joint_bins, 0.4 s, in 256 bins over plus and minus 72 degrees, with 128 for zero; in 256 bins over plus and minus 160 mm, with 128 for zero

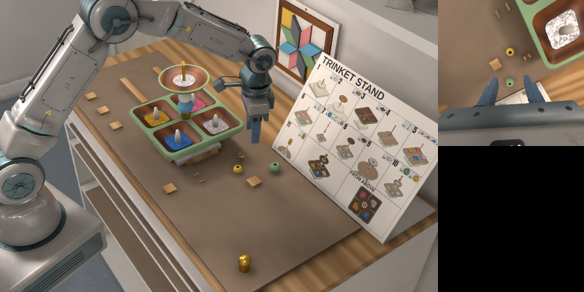R joints 17 37 -11 87 8 58 11, 577 -235 147, 0 1 -100, 66 75 0, 46. Torso joints 564. Base. Camera -283 -844 995, 58 49 -65, 64 -77 0

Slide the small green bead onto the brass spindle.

133 146 129 111 130 127 125 107 128 128 128 128
